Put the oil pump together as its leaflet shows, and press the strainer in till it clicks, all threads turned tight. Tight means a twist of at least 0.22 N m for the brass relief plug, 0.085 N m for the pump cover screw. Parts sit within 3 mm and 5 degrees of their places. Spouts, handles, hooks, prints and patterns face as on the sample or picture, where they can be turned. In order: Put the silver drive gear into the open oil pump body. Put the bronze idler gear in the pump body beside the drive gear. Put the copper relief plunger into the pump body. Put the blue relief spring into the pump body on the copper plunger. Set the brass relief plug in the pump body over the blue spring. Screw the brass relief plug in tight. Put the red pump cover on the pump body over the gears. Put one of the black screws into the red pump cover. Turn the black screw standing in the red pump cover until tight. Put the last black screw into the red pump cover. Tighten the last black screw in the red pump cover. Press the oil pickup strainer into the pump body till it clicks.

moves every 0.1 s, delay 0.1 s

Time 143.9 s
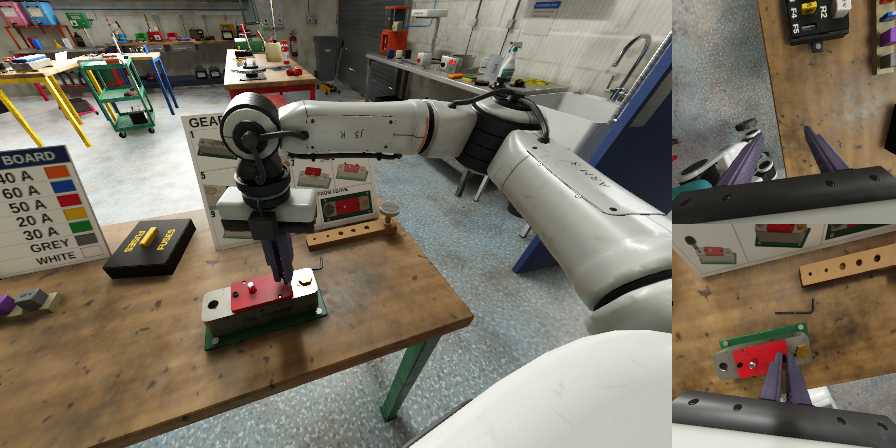C541 R477591316500600499600500495008e552529324 L399586260500600500470500595074e373524189

R500505500
R500505500
R500504500
R500502500
hold
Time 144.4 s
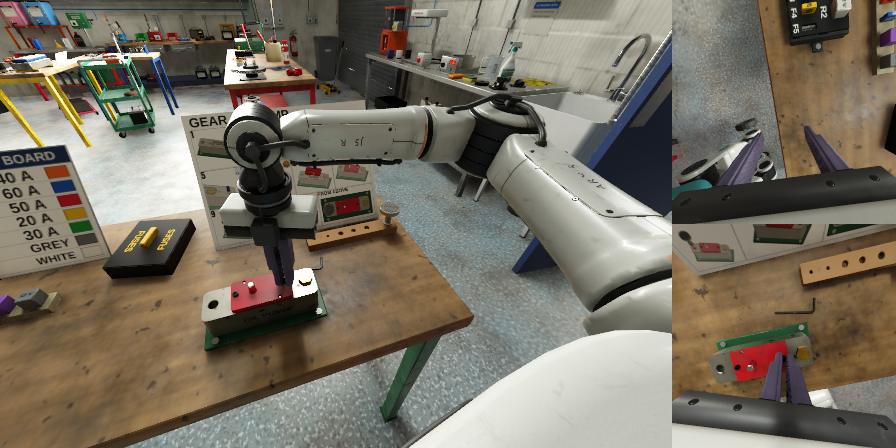C541 R478594316500600500600500495008e552530325 L399586260500600500470500595074e373524189

hold
R500500501500520500500
R500500501500540500500
R500500501500547500500
R500500501500547500500
R501500501500547500500
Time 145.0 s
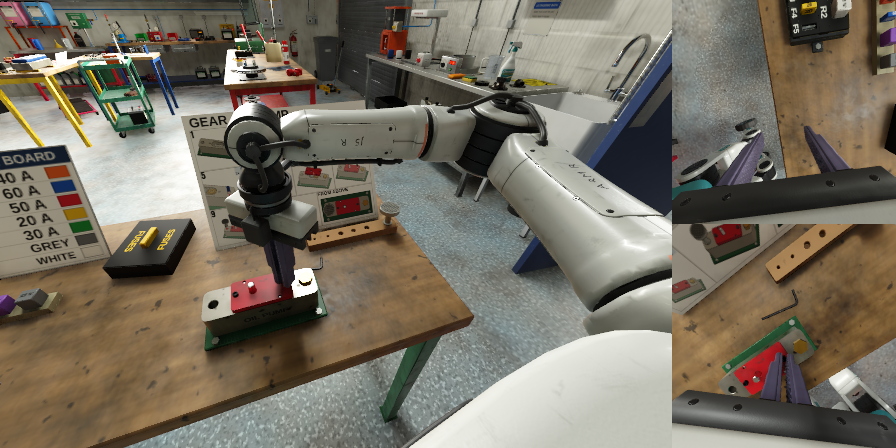C541 R477594316500600500586500449008e552530325 L399586260500600500470500595074e373524189

R501500501500545500510
R501500501500528499506
R501500501500510499500
hold
hold
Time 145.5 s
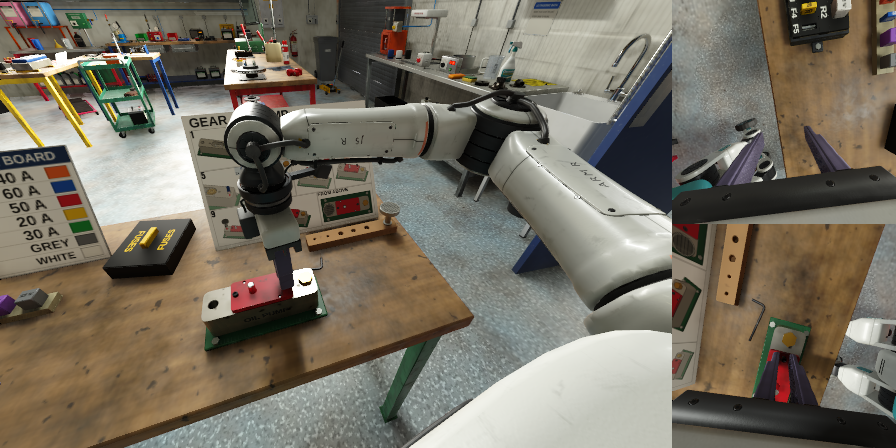C541 R478594316500600500540500408018e552529325 L399586260500600500470500595074e373524189

hold
hold
hold
R500500500500477500500
R500500500500454500500e500499500
R500500500500447500500
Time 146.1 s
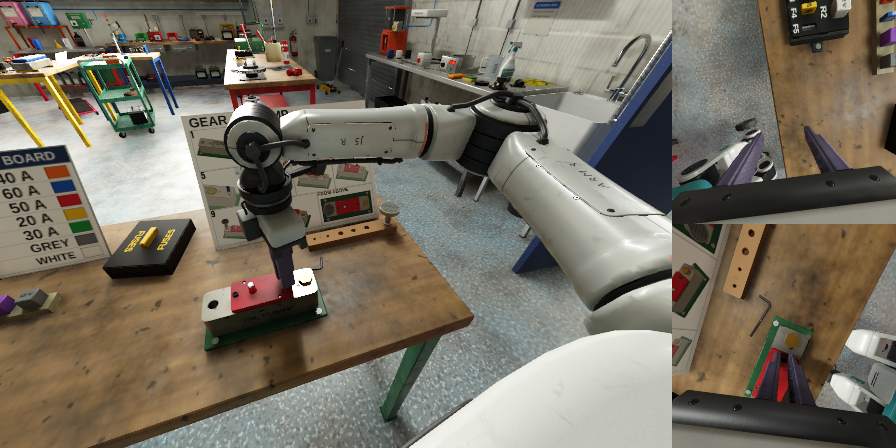C541 R478594316500600500561500421014e552529325 L399586260500600500470500595074e373524189

R500500500500446501500
R500500500500446501500
R500500500500446500500
R500500499500446500500
R500500500500446500500
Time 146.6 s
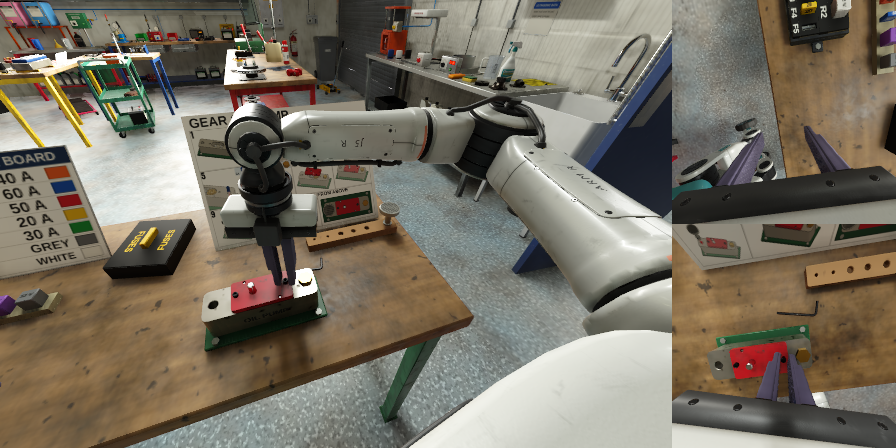C541 R478594316500600499599500512014e552531325 L399586260500600500470500595074e373525189

R500500500501446500500
R499500500501446501500
R500500500500446500500
R501500500500446500500
R500500500500446500500e501499500
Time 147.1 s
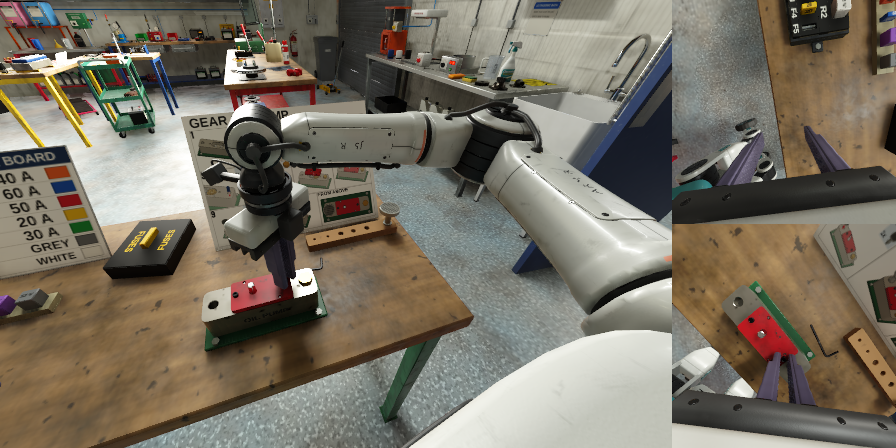C541 R478594316500600500540500592014e552533325 L399586260500600500470500595074e373525189

R500500500500446500500
R499500500500446500500
R500500500500446500500
R500500500500446500500
R500500500500446500500
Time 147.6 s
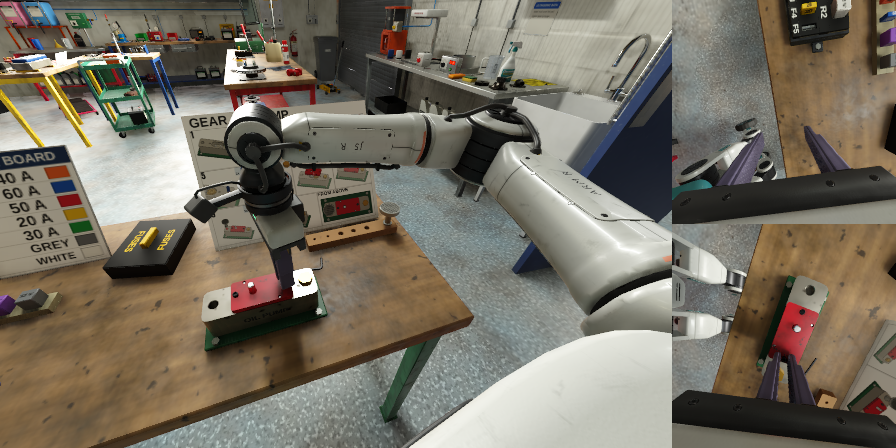C541 R478594316500600500441500581014e552533325 L399586260500600500470500595074e373524189

R500500500500446500500
R500500500500446500500
R500500500500446500500
R500500500500447500500
R500500500500447500500e501498500
